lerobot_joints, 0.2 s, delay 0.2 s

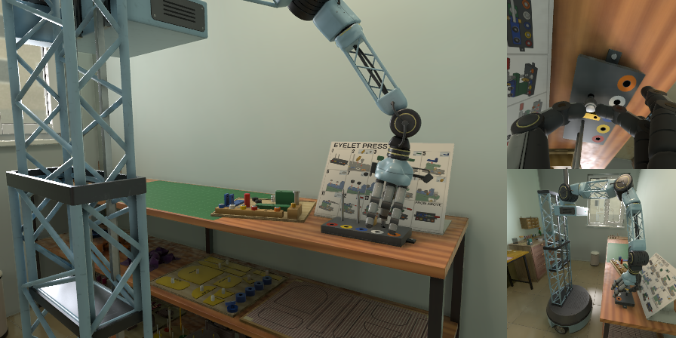R joints 17 86 -27 76 59 43 90, 633 -362 59, -4 17 -98, -96 -28 -1, 14, tips 0 -21 158, 30 94 176, 0 16 161, -30 95 176. Torso joints 893. Base. Camera -396 -732 332, 76 64 -12, 65 -76 -1
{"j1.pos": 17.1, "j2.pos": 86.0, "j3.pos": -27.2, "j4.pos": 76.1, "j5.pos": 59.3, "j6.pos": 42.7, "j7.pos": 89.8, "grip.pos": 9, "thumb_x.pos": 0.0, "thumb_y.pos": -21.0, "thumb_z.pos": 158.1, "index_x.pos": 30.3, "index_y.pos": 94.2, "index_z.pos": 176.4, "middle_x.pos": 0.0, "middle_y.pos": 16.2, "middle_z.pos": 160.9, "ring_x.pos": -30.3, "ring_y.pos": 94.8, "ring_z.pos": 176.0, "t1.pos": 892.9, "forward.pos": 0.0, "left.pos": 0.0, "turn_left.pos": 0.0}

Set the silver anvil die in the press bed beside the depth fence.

{"j1.pos": 17.6, "j2.pos": 87.1, "j3.pos": -26.8, "j4.pos": 75.0, "j5.pos": 59.4, "j6.pos": 42.5, "j7.pos": 89.8, "grip.pos": 0, "thumb_x.pos": 0.0, "thumb_y.pos": -15.3, "thumb_z.pos": 154.7, "index_x.pos": 30.3, "index_y.pos": 94.9, "index_z.pos": 176.4, "middle_x.pos": 0.0, "middle_y.pos": 5.3, "middle_z.pos": 155.5, "ring_x.pos": -30.3, "ring_y.pos": 94.6, "ring_z.pos": 176.1, "t1.pos": 892.9, "forward.pos": 0.0, "left.pos": 0.0, "turn_left.pos": 0.0}
